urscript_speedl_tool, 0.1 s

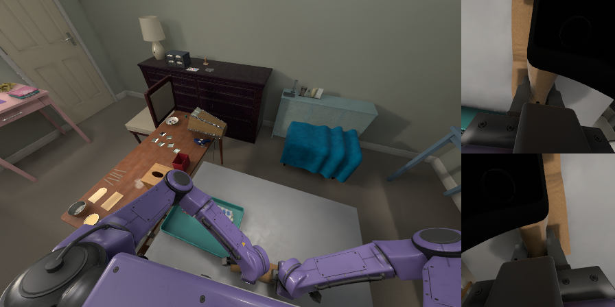R 189 782 26, 1 100 0, 30 0 95, 28. L 71 781 63, 0 100 0, -30 0 -96, 27. Base. Camera 795, 0 75 66, 100 0 0

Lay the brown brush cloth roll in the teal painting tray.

speedl(in_tool([0.000, 0.000, 0.000, 0.00, 0.00, 0.00]), a=5) # right
rq_move(196) # right
speedl(in_tool([0.000, 0.000, 0.000, 0.00, 0.00, 0.00]), a=5) # left
rq_move(198) # left
set_base([0.000, 0.000, 0.00])
